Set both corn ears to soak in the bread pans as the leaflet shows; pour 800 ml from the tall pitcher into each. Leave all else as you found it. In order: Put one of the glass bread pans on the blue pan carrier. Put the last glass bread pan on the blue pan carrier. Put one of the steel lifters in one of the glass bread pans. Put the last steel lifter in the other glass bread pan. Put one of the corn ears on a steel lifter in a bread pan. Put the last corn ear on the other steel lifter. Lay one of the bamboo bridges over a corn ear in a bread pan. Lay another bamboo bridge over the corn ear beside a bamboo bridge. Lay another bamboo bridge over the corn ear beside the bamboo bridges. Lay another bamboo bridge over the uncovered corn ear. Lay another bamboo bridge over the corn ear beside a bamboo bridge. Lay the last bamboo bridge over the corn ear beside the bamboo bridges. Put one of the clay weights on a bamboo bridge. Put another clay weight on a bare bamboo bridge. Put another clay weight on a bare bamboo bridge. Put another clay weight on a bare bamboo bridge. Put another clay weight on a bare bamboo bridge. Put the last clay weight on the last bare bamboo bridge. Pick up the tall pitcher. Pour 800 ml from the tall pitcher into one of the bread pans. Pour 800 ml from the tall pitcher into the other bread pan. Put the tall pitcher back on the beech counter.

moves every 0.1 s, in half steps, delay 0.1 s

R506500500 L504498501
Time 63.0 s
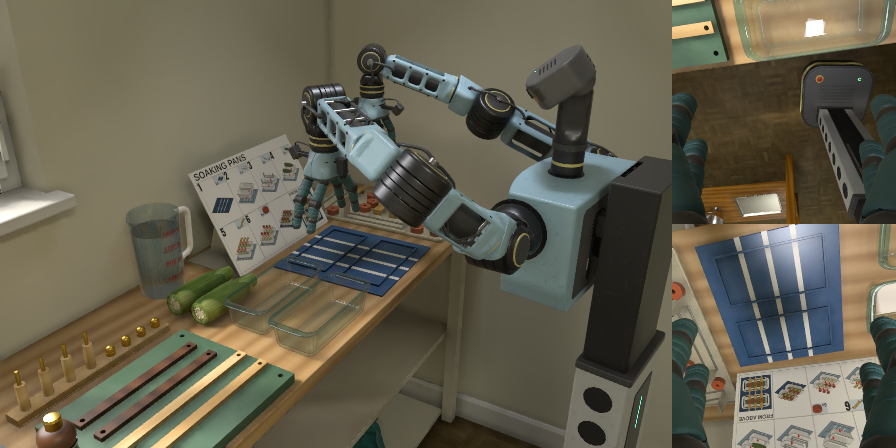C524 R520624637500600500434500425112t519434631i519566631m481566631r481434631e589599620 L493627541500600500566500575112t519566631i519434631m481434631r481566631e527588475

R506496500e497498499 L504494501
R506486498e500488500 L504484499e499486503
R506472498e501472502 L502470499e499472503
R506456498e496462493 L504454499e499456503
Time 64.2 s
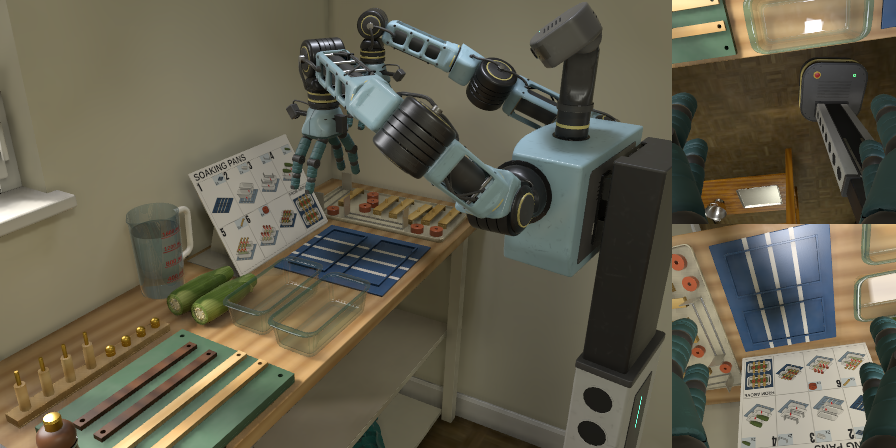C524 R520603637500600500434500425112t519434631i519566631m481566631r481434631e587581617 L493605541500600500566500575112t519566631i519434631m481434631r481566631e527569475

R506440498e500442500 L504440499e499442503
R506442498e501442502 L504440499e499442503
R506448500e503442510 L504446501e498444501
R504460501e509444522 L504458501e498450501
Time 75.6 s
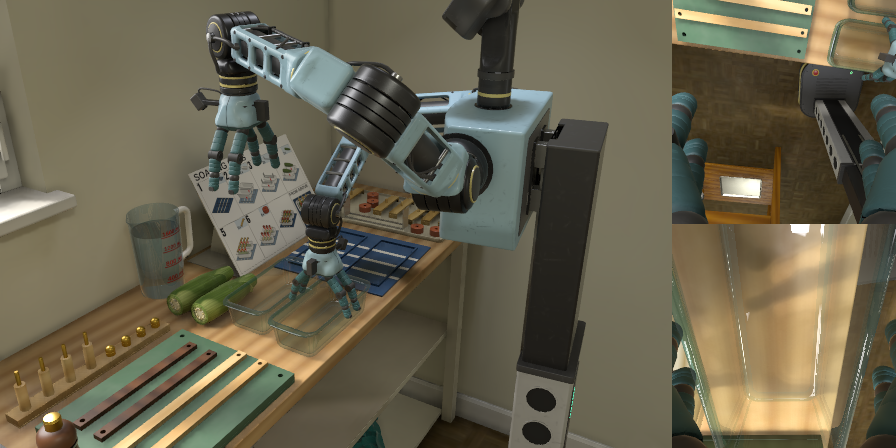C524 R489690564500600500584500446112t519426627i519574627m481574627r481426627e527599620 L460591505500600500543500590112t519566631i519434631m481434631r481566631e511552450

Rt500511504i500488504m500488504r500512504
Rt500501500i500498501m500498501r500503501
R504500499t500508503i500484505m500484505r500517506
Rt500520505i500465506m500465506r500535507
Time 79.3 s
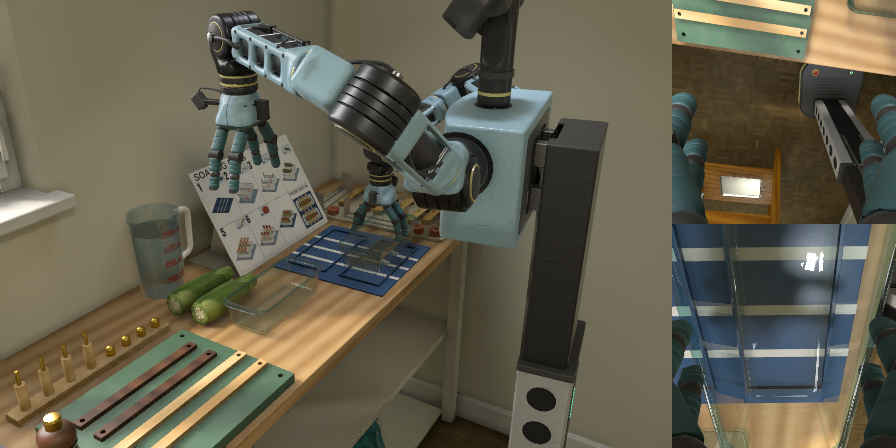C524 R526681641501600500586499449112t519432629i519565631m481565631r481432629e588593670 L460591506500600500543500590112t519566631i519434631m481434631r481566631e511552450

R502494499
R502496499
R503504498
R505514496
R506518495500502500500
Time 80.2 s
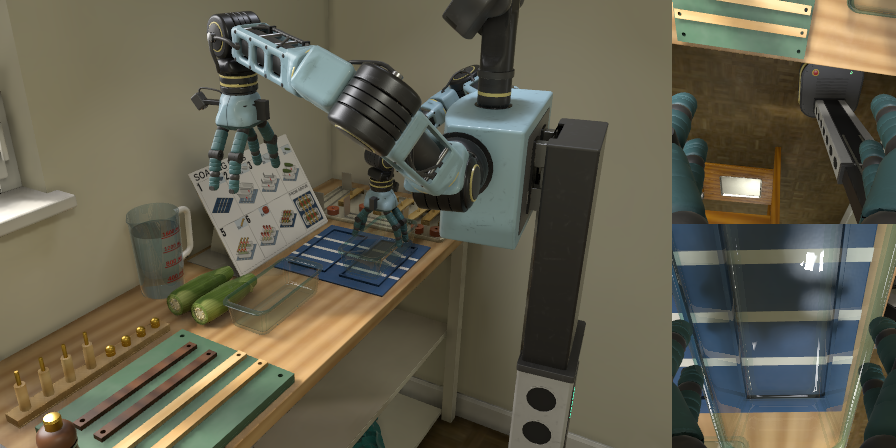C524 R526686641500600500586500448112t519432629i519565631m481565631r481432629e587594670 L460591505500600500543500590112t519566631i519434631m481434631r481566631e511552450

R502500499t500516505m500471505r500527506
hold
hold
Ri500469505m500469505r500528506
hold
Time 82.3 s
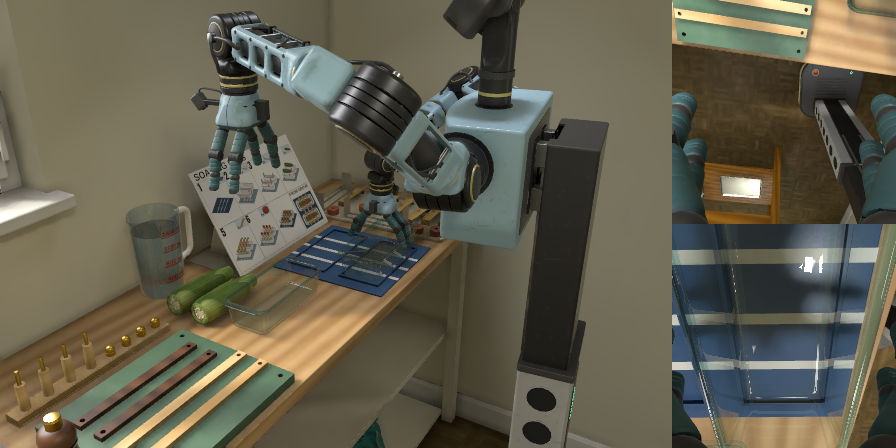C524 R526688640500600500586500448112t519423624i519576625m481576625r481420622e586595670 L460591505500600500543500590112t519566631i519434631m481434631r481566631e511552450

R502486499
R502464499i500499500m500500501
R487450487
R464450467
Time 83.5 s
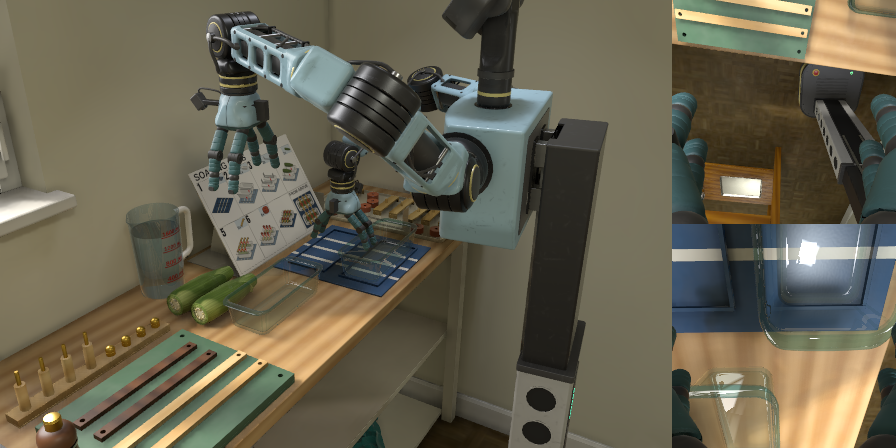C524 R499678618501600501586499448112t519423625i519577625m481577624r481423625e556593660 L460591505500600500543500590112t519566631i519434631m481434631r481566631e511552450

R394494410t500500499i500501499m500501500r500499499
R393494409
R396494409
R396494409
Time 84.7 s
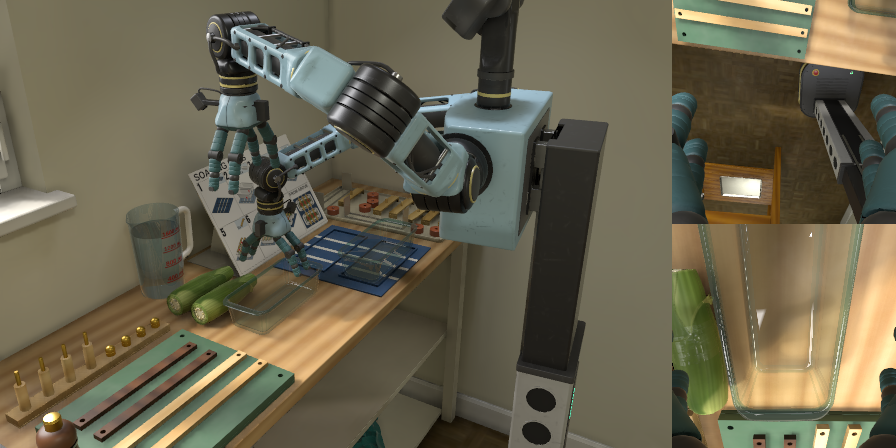C524 R460676585501600500586500448112t519422624i519578624m481578624r481422624e526601619 L460591505500600500543500590112t519566631i519434631m481434631r481566631e511552450

hold
hold
R504498502
R504498505
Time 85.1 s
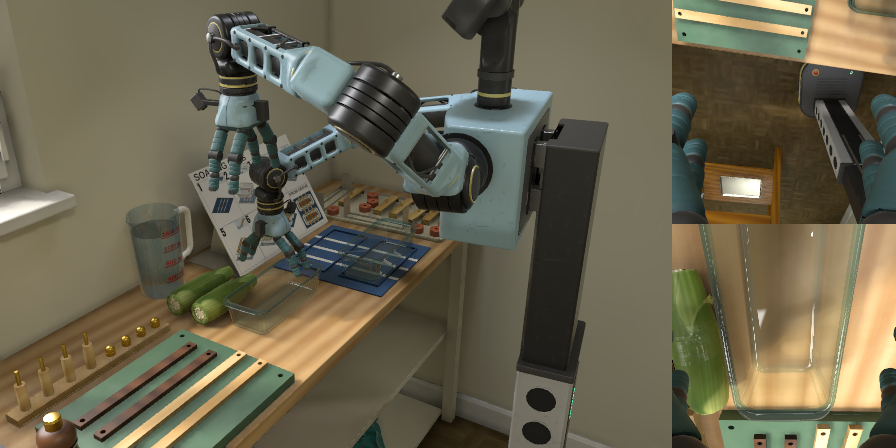C524 R460676585500600500586500448112t519422624i519578624m481578624r481422624e526601619 L460591505500600500543500590112t519566631i519434631m481434631r481566631e511552450

hold
hold
hold
R503516500
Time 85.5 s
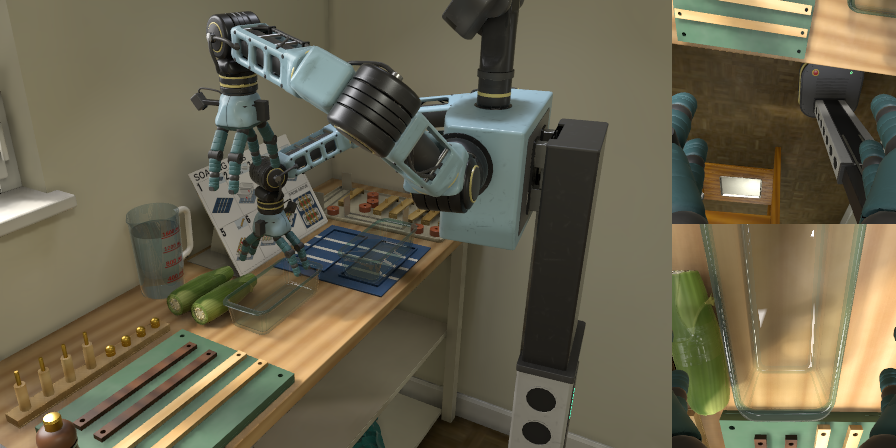C524 R460676586500600500586500448112t519422624i519578624m481578624r481422624e527601619 L460591505500600500543500590112t519566631i519434631m481434631r481566631e511552450

R504534499
R504550499
R503556500
R503554500
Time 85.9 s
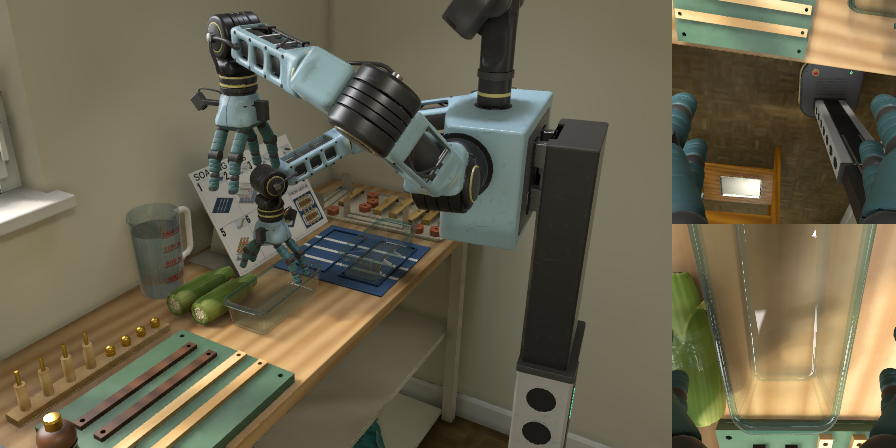C524 R460682585500600500586500448112t519422624i519578624m481578624r481422624e527604618 L460591505500600500543500590112t519566631i519434631m481434631r481566631e511552450

R503548500
R504530499
hold
hold
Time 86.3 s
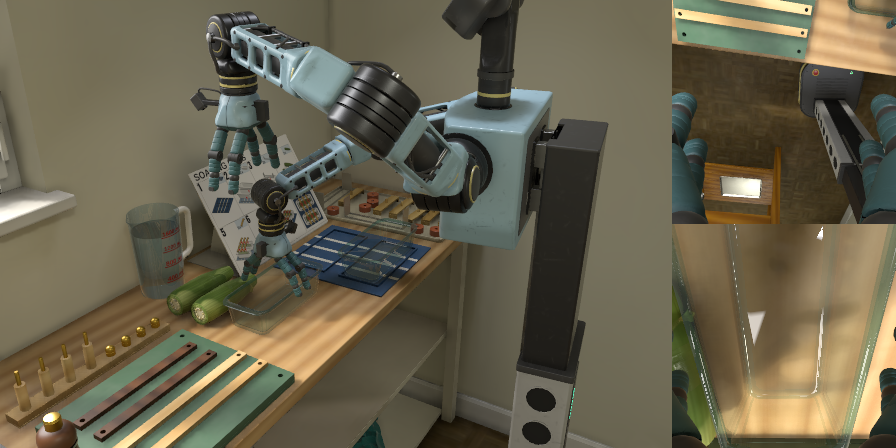C524 R460689585500600500586500448112t519422624i519578624m481578624r481422624e527609615 L460591505500600500543500590112t519566631i519434631m481434631r481566631e511552450

R504500502t500508505i500495503m500494504r500506504
Rt500514507i500489507m500488507r500512507
Rt500514506m500488506r500512507
Rt500506503i500490505m500489504r500511504
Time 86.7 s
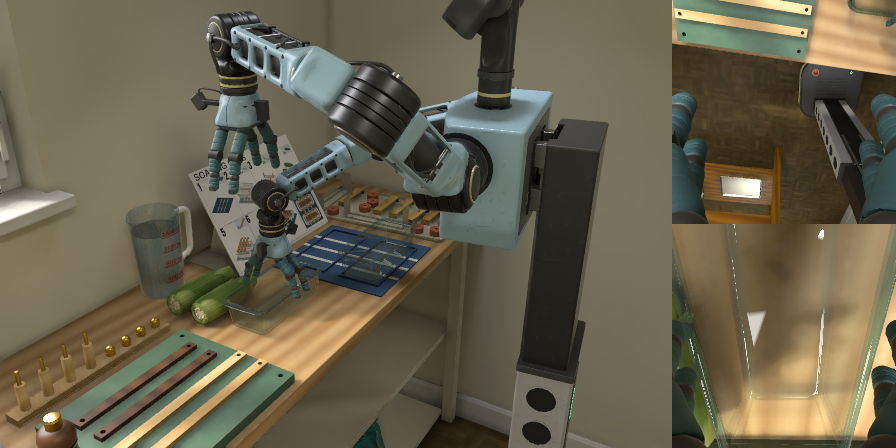C524 R460690585500600500586500448112t519431629i519572628m481571628r481429628e527609615 L460591505500600500543500590112t519566631i519434631m481434631r481566631e511552450

R503498500t500498499i500496502m500501500r500499500
Rt500512504i500481506m500481506r500518506
Rt500526506i500462507m500461507r500538507
Rt500537506i500446504m500445504r500555504
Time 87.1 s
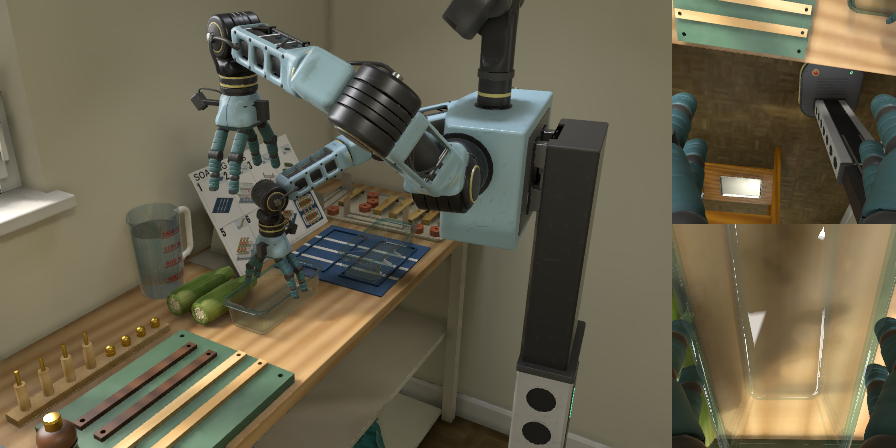C524 R460689585500600500586500448112t519433630i519568630m481568630r481432630e527609614 L460591505500600500543500590112t519566631i519434631m481434631r481566631e511552450

Rm500445503r500554503
Rt500534505i500448503m500447503r500552503
Rt500532506i500450504m500449504r500550504
Rt500530505i500452504m500451504r500548504
Ri500453505m500452505r500546505
Rt500529506i500454505m500453505
Ri500455505r500545505
R504488502t500528505m500454505r500544504
R504464502
R504430505t500530506i500454505m500452505r500546505
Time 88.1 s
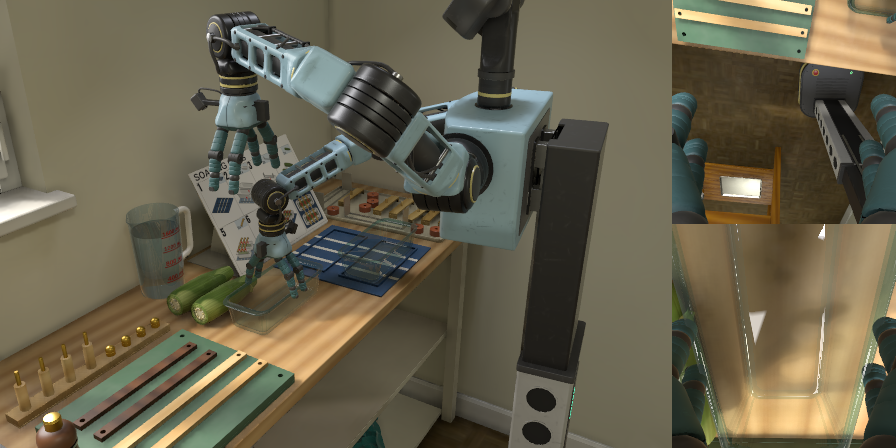C524 R460689585500600500586500448112t519434631i519567630m481567630r481434631e527609615 L460591505500600500543500590112t519566631i519434631m481434631r481566631e511552450

R505394509
R506386531
R509392564t500533505i500448504m500447503r500551503
R511422598t500534505i500447503m500445503r500552503
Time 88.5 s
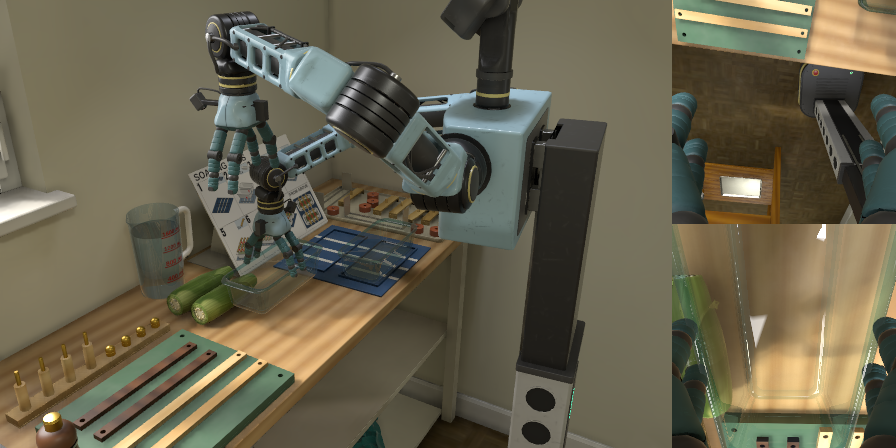C524 R460674588500600500586500448112t519435631i519567630m481567630r481434631e527601621 L460591505500600500543500590112t519566631i519434631m481434631r481566631e511552450

R511452621
R515478633
R523488634
R534492631
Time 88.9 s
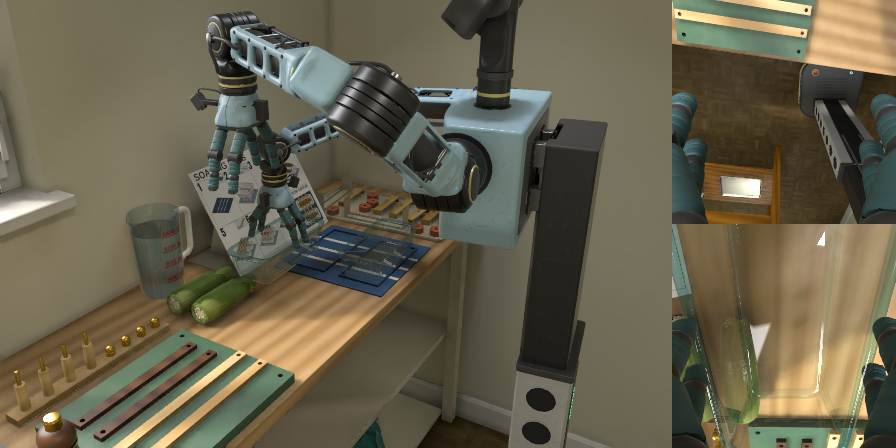C524 R462667608500600500586500448112t519435631i519567630m481567630r481434631e531596633 L460591505500600500543500590112t519566631i519434631m481434631r481566631e511552450

R541494628
R550494626e554488569
R556494624
R564494620500500500500
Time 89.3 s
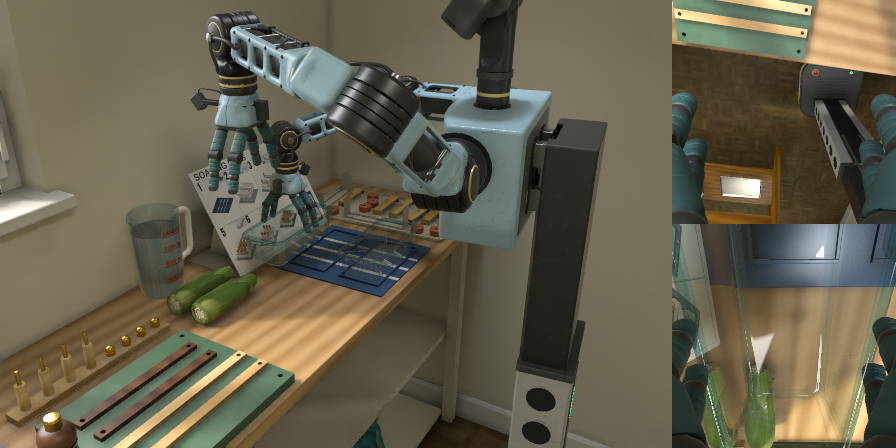C524 R468667629500600500586500449112t519435631i519567630m481567630r481434631e540595646 L460591505500600500543500590112t519566631i519434631m481434631r481566631e511552450

R570494615
R581496610
R590498602
R587516589
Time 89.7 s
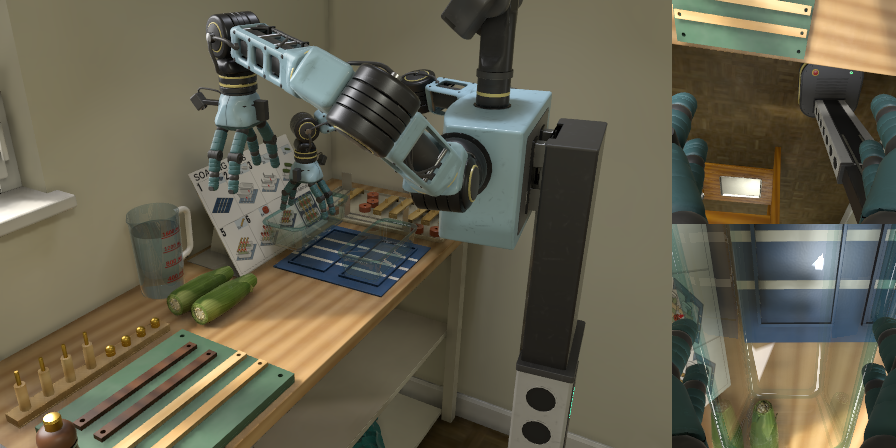C524 R480667649499600500586500449112t519435631i519567630m481567630r481434631e552593658 L460591505500600500543500590112t519566631i519434631m481434631r481566631e511552450

R577544572
R555564548
R533570525
R513556507500500500500
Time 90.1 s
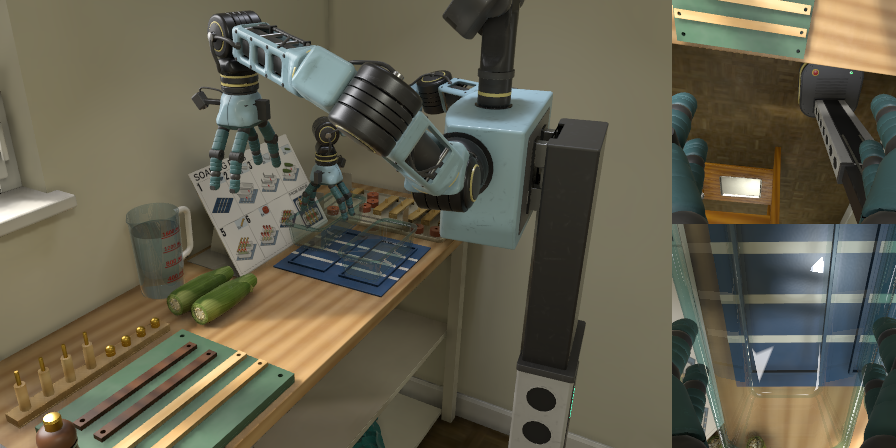C524 R491676661500600500586500449112t519435631i519567630m481567630r481434631e564595664 L460591506500600500543500590112t519566631i519434631m481434631r481566631e511552450

R504530499
hold
R503496498
hold
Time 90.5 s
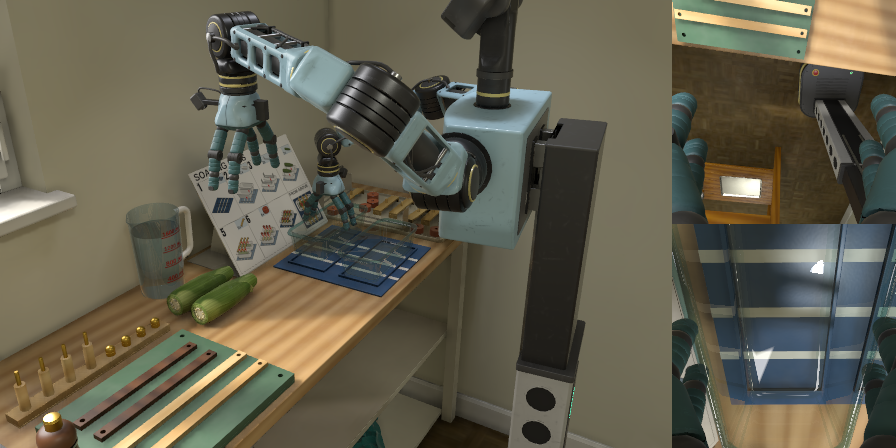C524 R492682661500600500586500449112t519435631i519567630m481567630r481434631e564599664 L460591505500600500543500590112t519566631i519434631m481434631r481566631e511552450

hold
hold
hold
R502492496
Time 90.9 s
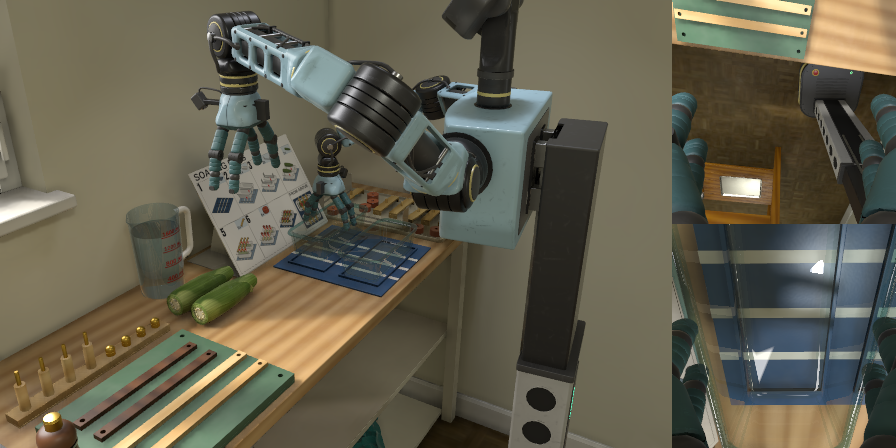C524 R492682662500600500586500449112t519435631i519567630m481567630r481434631e564599664 L460591506500600500543500590112t519566631i519434631m481434631r481566631e511552450

hold
R503490495
R502492496
hold
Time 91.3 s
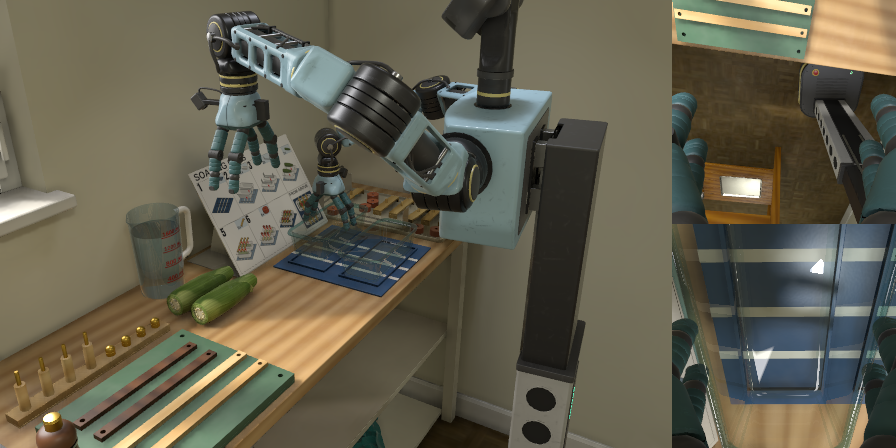C524 R492682661500600500586500449112t519435631i519567630m481567630r481434631e564599664 L460591505500600500543500590112t519566631i519434631m481434631r481566631e511552450

hold
hold
R500504497
R499516498
R499524498
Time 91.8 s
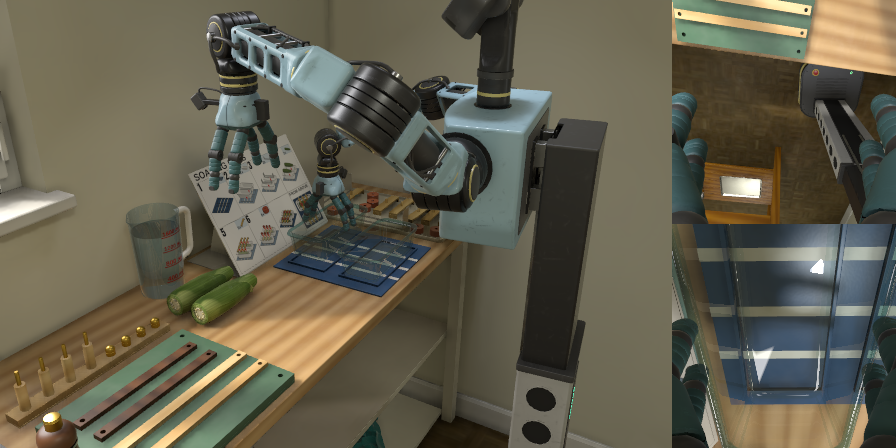C524 R492683661500600500586500449112t519435631i519567630m481567630r481434631e564599664 L460591505500600500543500590112t519566631i519434631m481434631r481566631e511552450

R499522498t500535505m500444503r500551503
R502514499
hold
R503496498
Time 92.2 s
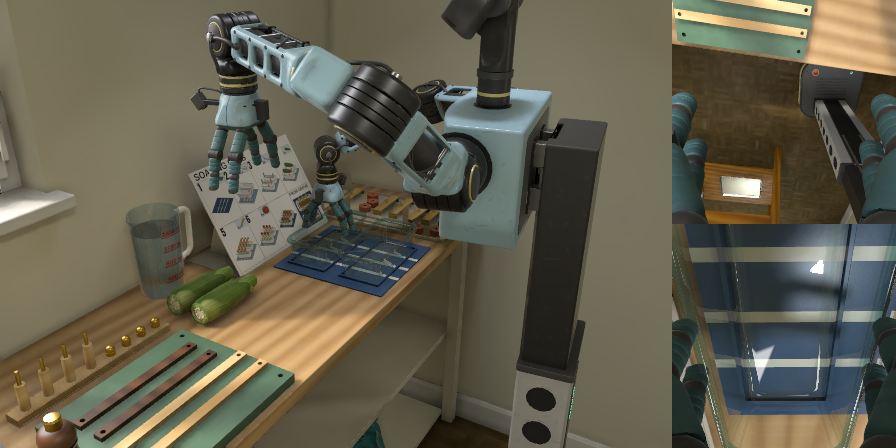C524 R491687661500600500586500449112t519435631i519567630m481567630r481434631e562601663 L460591506500600500543500590112t519566631i519434631m481434631r481566631e511552450

hold
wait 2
R502498499t500517504i500473506m500472506r500525505
Rt500499500i500499500m500499500r500499500
Rt500498500i500502499m500502499r500498499
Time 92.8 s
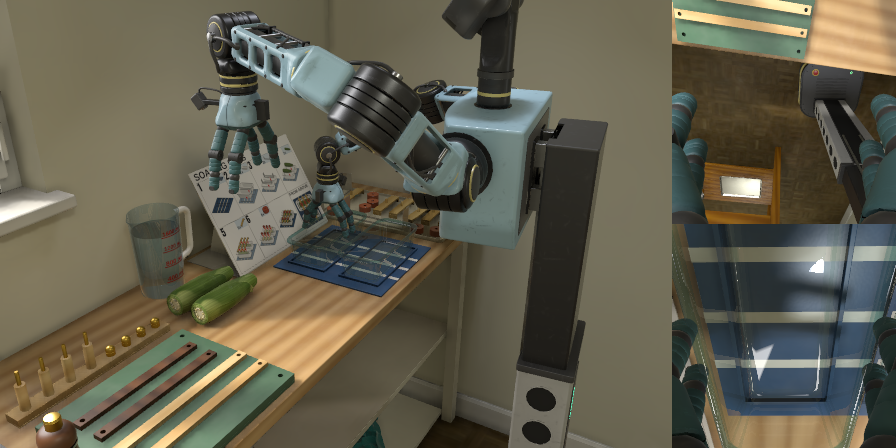C524 R491688661500600500586500449112t519434631i519567630m481567630r481434631e562601663 L460591505500600500543500590112t519566631i519434631m481434631r481566631e511552450

Rt500497499i500504498m500504498r500497498
Rt500491494i500509494m500509494r500492494
Rt500490493i500510493m500510493r500491494
Rt500494496i500504497m500505497r500494496
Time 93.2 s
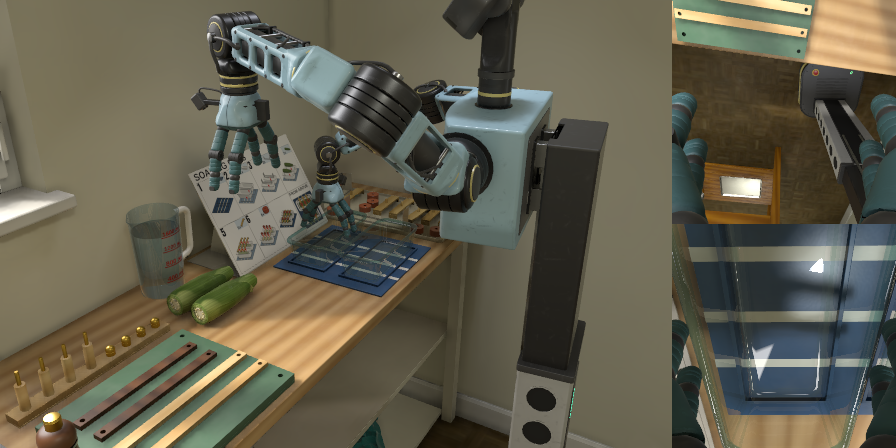C524 R491687661499600500586500449112t519427627i519574627m481574627r481428627e562602663 L460591505500600500543500590112t519566631i519434631m481434631r481566631e511552450

Rm500501500r500498499
R504486499t500501501
R504462499i500499501e501480504
R516444508t500505503i500497503m500493504r500504503e517468512
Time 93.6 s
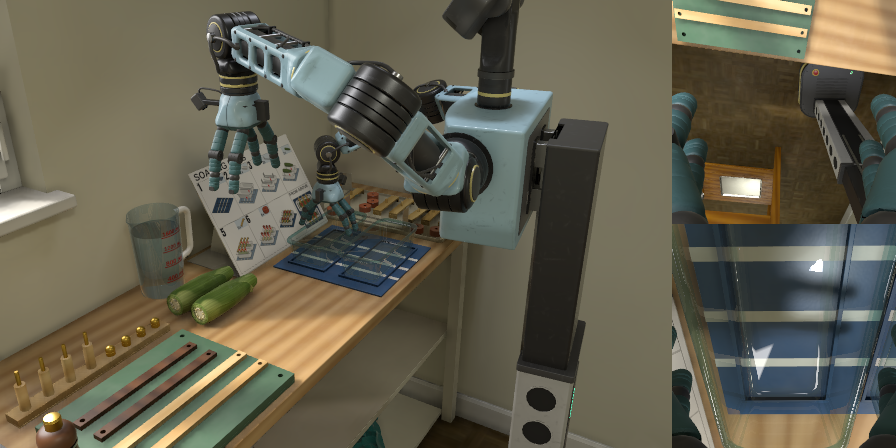C524 R491686661500600500586500449112t519424625i519576625m481577625r481424625e562601663 L460591505500600500543500590112t519566631i519434631m481434631r481566631e511552450

R541438524t500505503
R566450539t500512506i500488506m500486506r500511506
R585470553t500511504i500487504r500512504
R594486559500500497500t500506502i500487505m500489504r500511504
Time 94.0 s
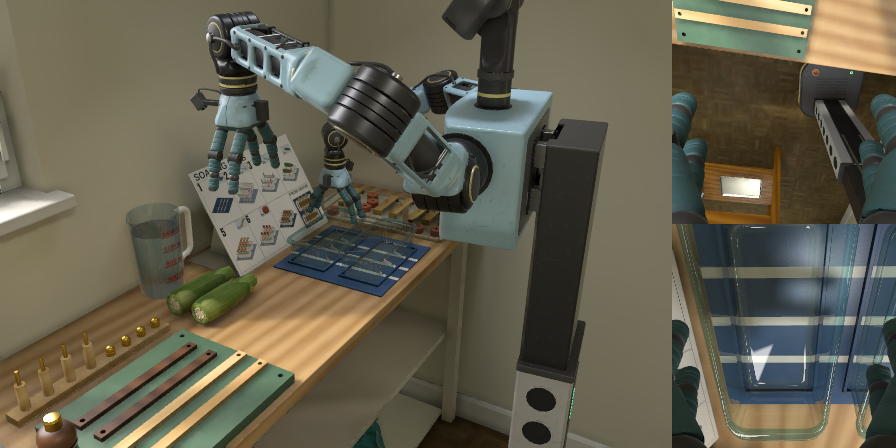C524 R498677665499600500586501449112t519432630i519570629m481567630r481431629e569596666 L460591505500600500543500590112t519566631i519434631m481434631r481566631e511552450

R598496560t500504500i500498501m500494500r500502501
R598498560t500513500i500490500m500489499r500510500
R598500560i500489500m500490499r500512500
R600498559t500513501i500489500m500489500
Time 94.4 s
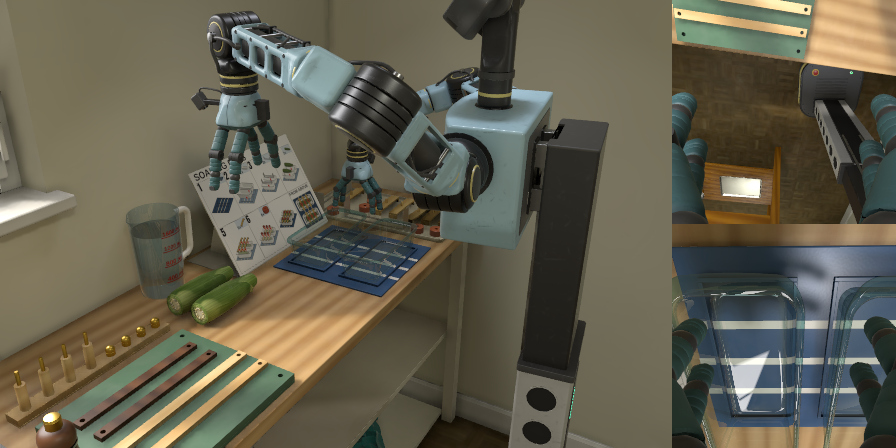C524 R514676676500600500586500449099t519444631i519559631m481556631r481441631e584595670 L460591505500600500543500590112t519566631i519434631m481434631r481566631e511552450

R600498559t500512500i500489500m500488500r500511500
R600498559500498500500t500512500i500489500m500488500r500511500
R598500560t500511500i500489500m500489500r500511500
R598502560t500512500i500489500m500488500r500511500
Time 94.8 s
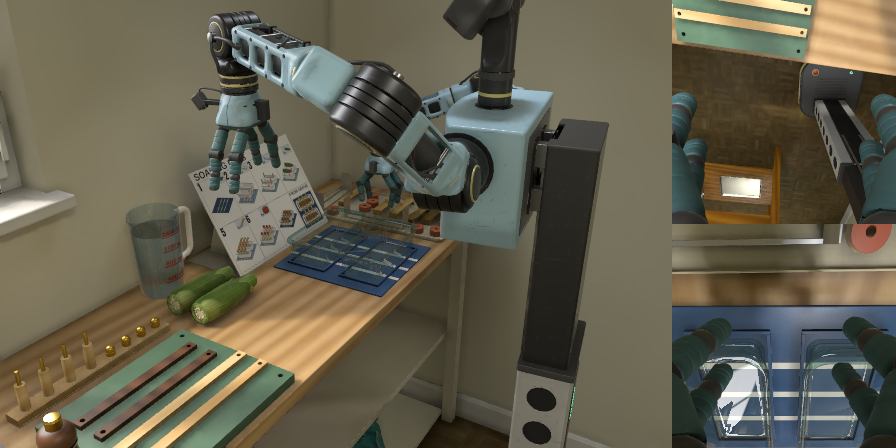C524 R530676686500600500586500449070t519459631i519546631m481542631r481455631e599595670 L460591505500600500543500590112t519566631i519434631m481434631r481566631e511552450

R598504560t500512500i500489500m500488500r500511500
R586512552t500512500i500489500m500488500r500511500
R564526536t500511500i500488500m500488500r500512500
R539530520t500506500i500488500m500489500r500512500
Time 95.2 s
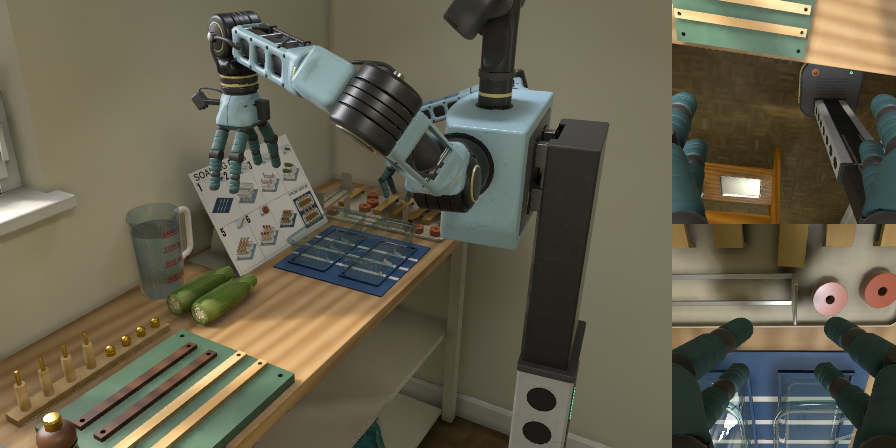C524 R546678696500600500586500449043t519474631i519533632m481529631r481467632e612596668 L460591505500600500543500590112t519566631i519434631m481434631r481566631e511552450

R519522511t500504500i500489500m500494500r500511500
Rt500502500i500494500m500496500r500506500
Rt500504499i500495499m500495499r500505499
Rt500501500m500499500r500502500
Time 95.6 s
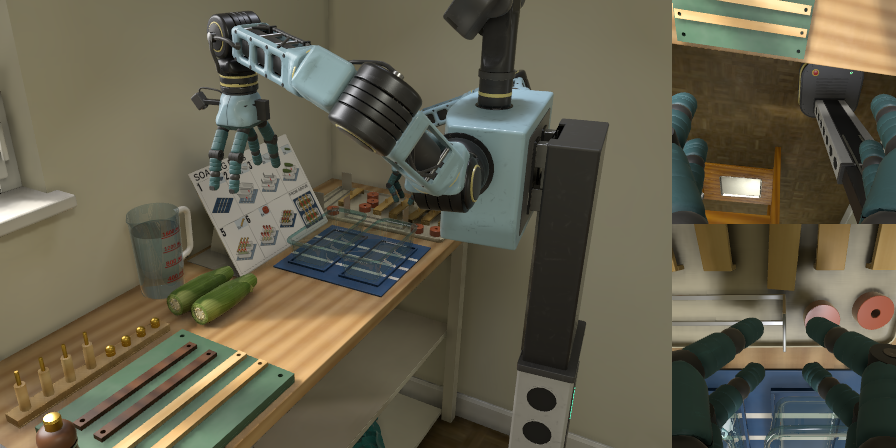C524 R549681698500600500586500449027t519479631i519522632m481521631r481478632e613596667 L460591506500600500543500590112t519566631i519434631m481434631r481566631e511552450

Ri500498500
R503500498
R502516496
R502534496
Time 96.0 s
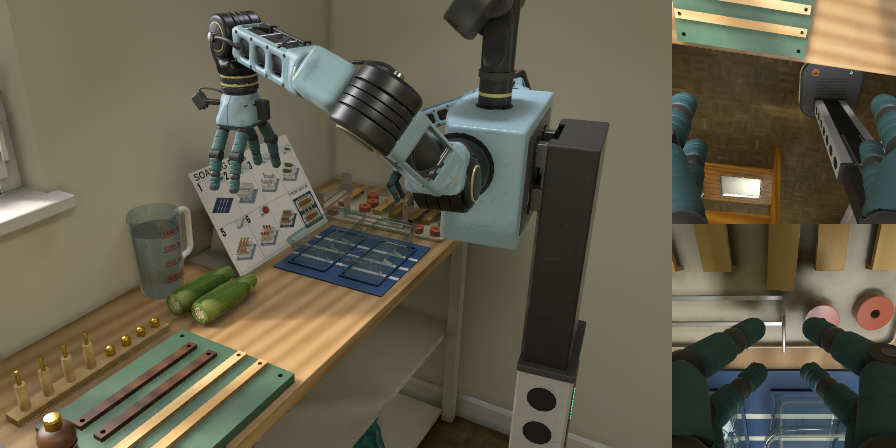C524 R549682698500600500586500449024t519480631i519520631m481520631r481480631e613596667 L460591505500600500543500590112t519566631i519434631m481434631r481566631e511552450

R500546497
R502546499
R502532499
hold
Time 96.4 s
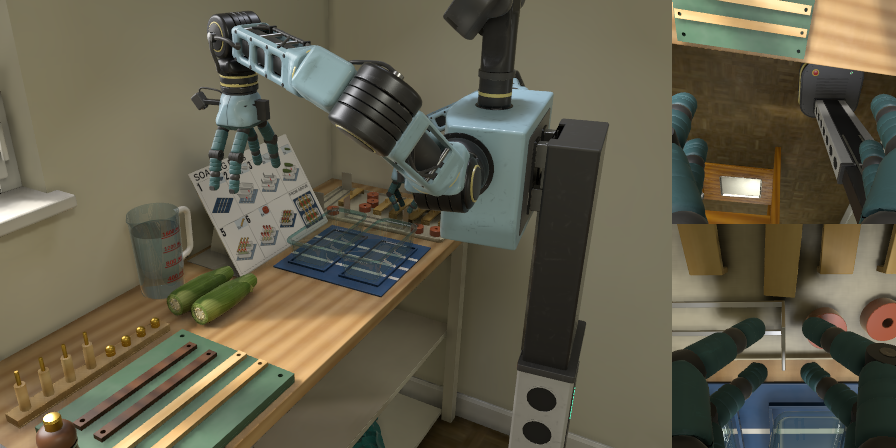C524 R549689698500600500586500449024t519480631i519520631m481520631r481480631e610597668 L460591505500600500543500590112t519566631i519434631m481434631r481566631e511552450

hold
Rt500505500i500494500m500495500r500506500
hold
Rt500506500i500494500m500495500r500506500
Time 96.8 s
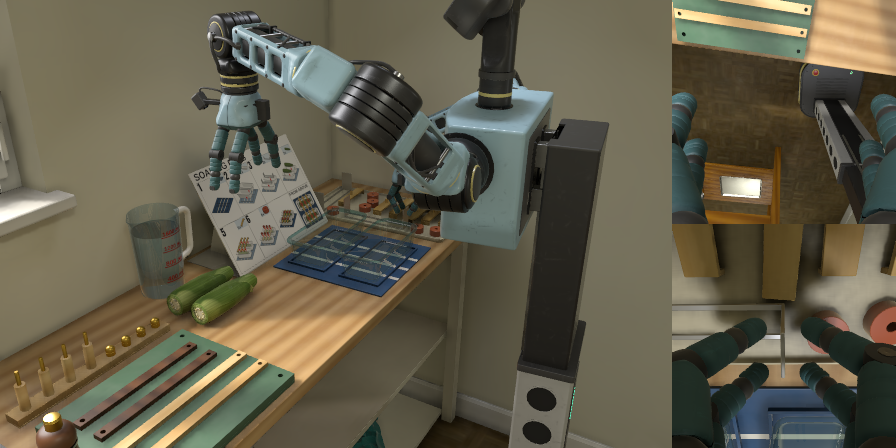C524 R549690698500600500586500449019t519482631i519518631m481518631r481482632e610598668 L460591505500600500543500590112t519566631i519434631m481434631r481566631e511552450

Rt500506500i500494500m500495500r500506500
Rt500506500i500494500m500495500r500506500
Rt500506500i500494500m500495500r500506500
Rt500506500i500494500m500495500r500506500
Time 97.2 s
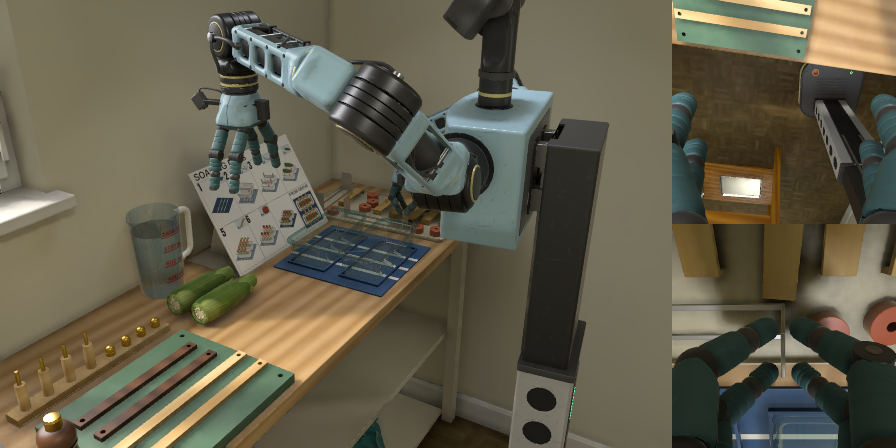C524 R549690698500600500586500449005t519490631i519511631m481512631r481489632e610598668 L460591505500600500543500590112t519566631i519434631m481434631r481566631e511552450

Rt500506500i500494500m500495500r500506500
Rt500501500i500499500m500494500
Rt500506497i500491496m500493497r500508496
Rt500516491i500475485m500478487r500523486
Rt500525484i500464473m500466475r500535474
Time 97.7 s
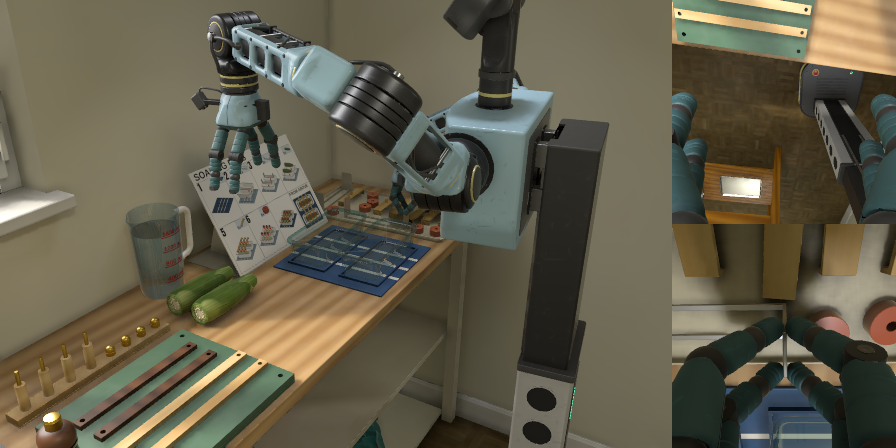C524 R549690698500600500586500449000t519493632i519508632m481509632r481493632e610598668 L460591505500600500543500590112t519566631i519434631m481434631r481566631e511552450

Rt500527482i500461469m500463471r500537470
hold
hold
R500474497
R500444497
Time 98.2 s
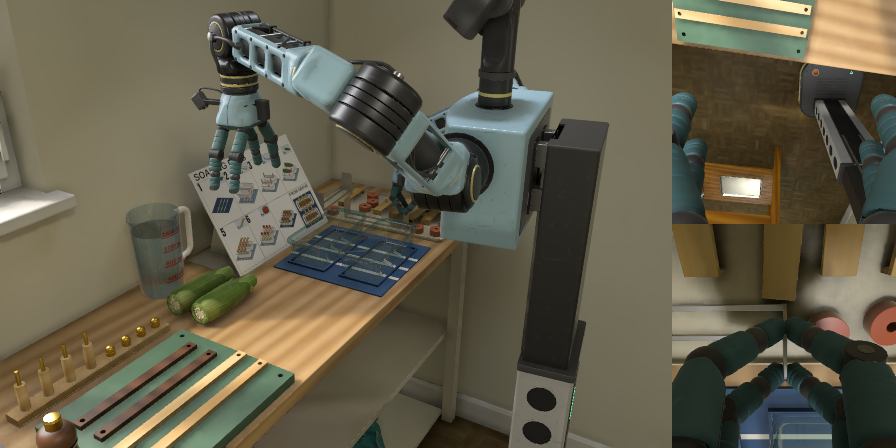C524 R549690698500600500586500449000t519495630i519507631m481507631r481495631e610598668 L460591505500600500543500590112t519566631i519434631m481434631r481566631e511552450

R500410497
R502384499
R500368497500498500500
R499364493500494500500
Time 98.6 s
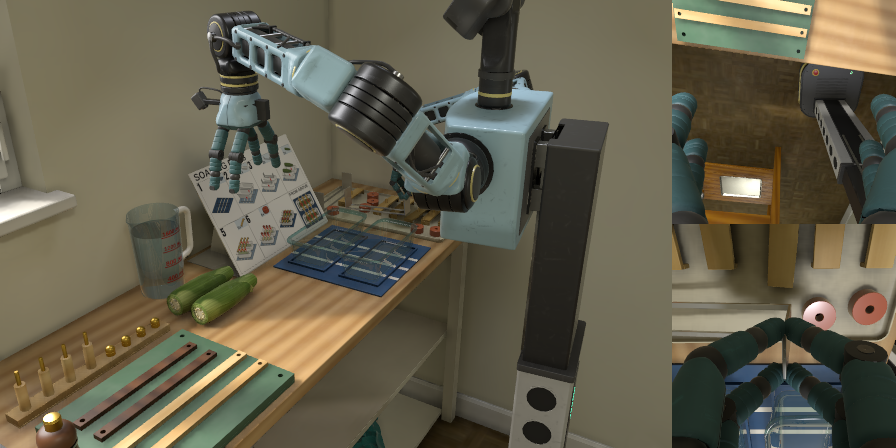C524 R549675698500600500586500449000t519495631i519507631m481507630r481494631e614596667 L460591506500600500543500590112t519566631i519434631m481434631r481566631e511552450

R495370484499484498500
R493382475499472498500
R490408467500462500500
R490434462500456500500
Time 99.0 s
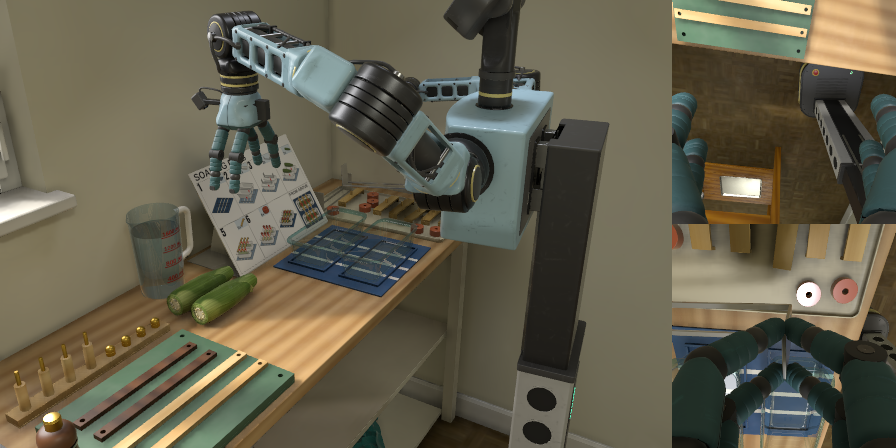C524 R548654695501600500591500459000t519495631i519507631m481507630r481494631e618594666 L460591505500600500543500590112t519566631i519434631m481434631r481566631e511552450

R488460459500454500500
R488478459500452500500
R488490459498452501500
R488496459498452501500
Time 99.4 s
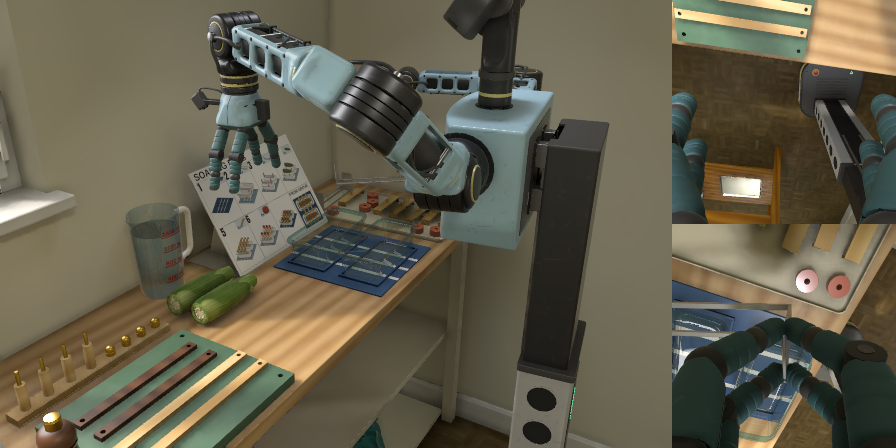C524 R546648689501600501599500484000t519495631i519507631m481507630r481494631e619594665 L460591505500600500543500590112t519566631i519434631m481434631r481566631e511552450

R488498459498452501500
R490498457500452500500
R491498459500452500500
R491498459500452500500
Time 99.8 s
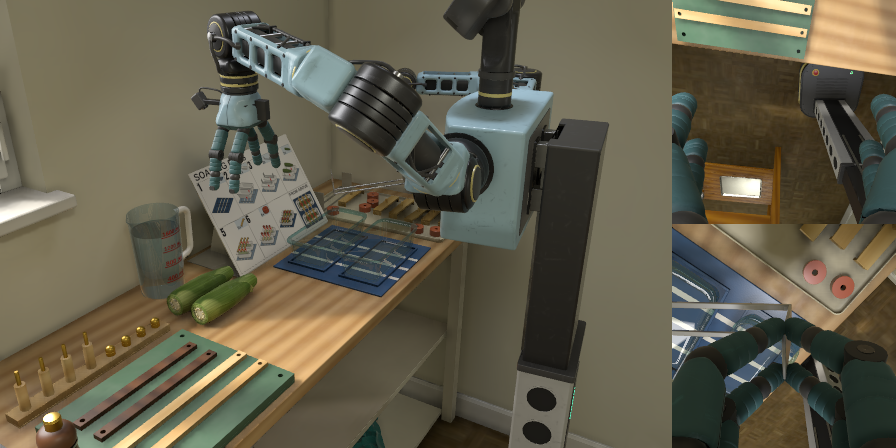C524 R544648682501600500599499513000t519495631i519507631m481507630r481494631e619594666 L460591505500600500543500590112t519566631i519434631m481434631r481566631e511552450

R488498459498452501500
R488498459498452501500
R488498459498454501500
R489498460498454501500
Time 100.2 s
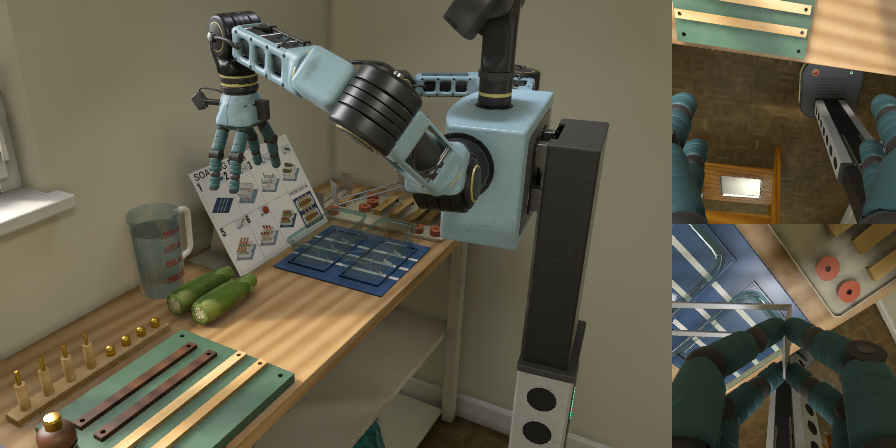C524 R542648676501600500592499540000t519495631i519507631m481507630r481494631e618594666 L460591505500600500543500590112t519566631i519434631m481434631r481566631e511552450

R489498460498454501500
R488498459500452500500
R488500459500452500500
R490502457500452500500
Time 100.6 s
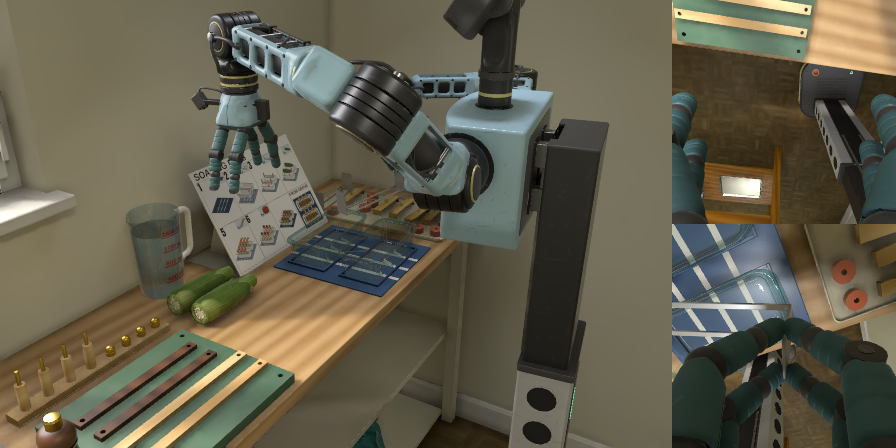C524 R540648669501600500577499563000t519495631i519507631m481507630r481494631e616593667 L460591505500600500543500590112t519566631i519434631m481434631r481566631e511552450

R491504459498452501500
R490510462498454501500t500525484r500537470
R492522471498464501500
R496532478498476501500
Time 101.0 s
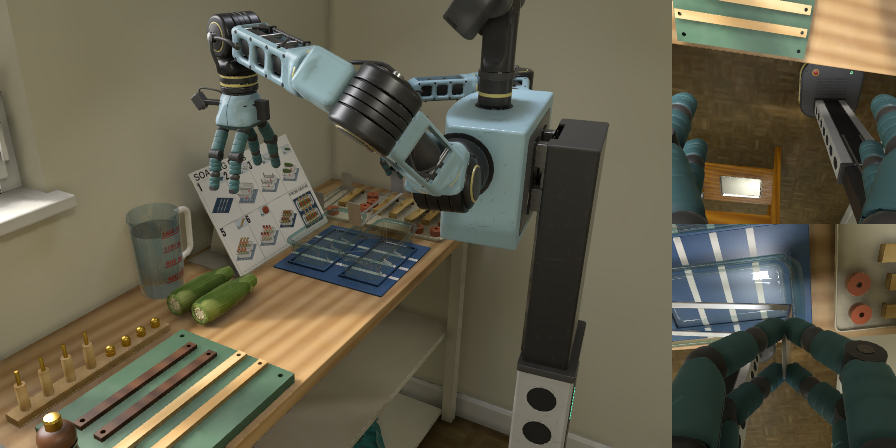C524 R538649663501600501557499582000t519494631i519507631m481507630r481494631e614593667 L460591505500600500543500590112t519566631i519434631m481434631r481566631e511552450

R499528488
hold
hold
hold
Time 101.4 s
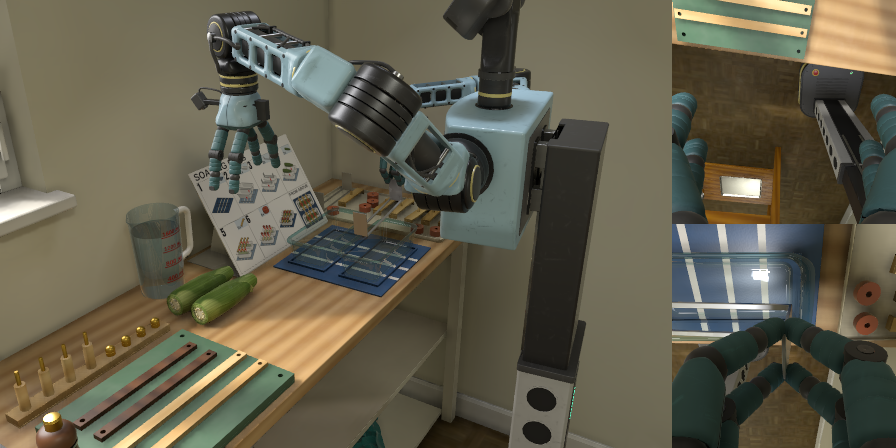C524 R537653661501600500551499586000t519494631i519507631m481507630r481494631e613594668 L460591505500600500543500590112t519566631i519434631m481434631r481566631e511552450

hold
R504520502
R505544503498500501500
R507568505
R507582502
